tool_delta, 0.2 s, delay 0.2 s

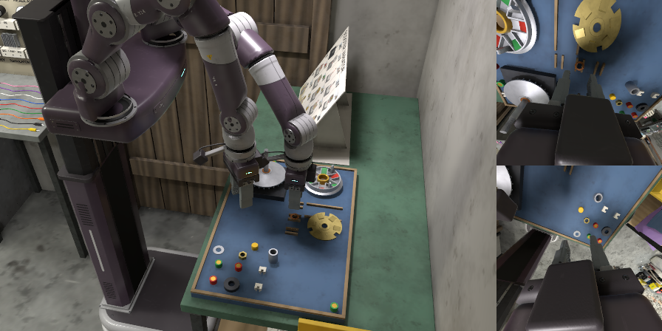R -30 795 834, 0 100 0, 39 0 -92, 40. L 106 906 934, 0 100 1, -21 1 -98, 35. Base. Camera 1849, -1 65 76, 100 2 0

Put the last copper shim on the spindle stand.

L500500520499501500500 B500500500
